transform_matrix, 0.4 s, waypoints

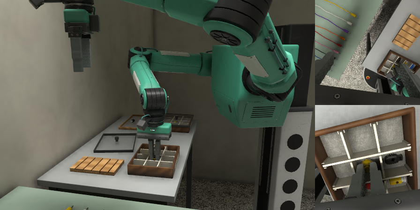R 434 148 36, 0 0 -100, 94 -34 0, 9. L 622 343 374, 0 0 -100, 0 -100 0, 110. Camera 508 1000 419, -10 -97 -22, -99 10 -1
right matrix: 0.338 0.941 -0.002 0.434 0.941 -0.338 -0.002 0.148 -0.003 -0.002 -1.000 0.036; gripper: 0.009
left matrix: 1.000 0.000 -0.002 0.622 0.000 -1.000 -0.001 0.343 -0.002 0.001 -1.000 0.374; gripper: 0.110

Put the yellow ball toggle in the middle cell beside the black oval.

right matrix: 0.338 0.941 -0.003 0.435 0.941 -0.338 -0.003 0.147 -0.004 -0.002 -1.000 0.036; gripper: 0.024
left matrix: 1.000 0.001 -0.002 0.622 0.001 -1.000 0.000 0.343 -0.002 0.000 -1.000 0.374
